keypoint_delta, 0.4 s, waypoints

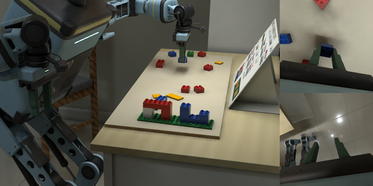R -258 465 1089, -1 100 1, -39 0 -92, 46. L 194 583 1943, 0 100 1, -23 0 -97, 30. Base. Camera 1436, 0 36 93, 100 0 0

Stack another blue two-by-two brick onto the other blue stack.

R500500500 L506474355507500527493501468 B500500500
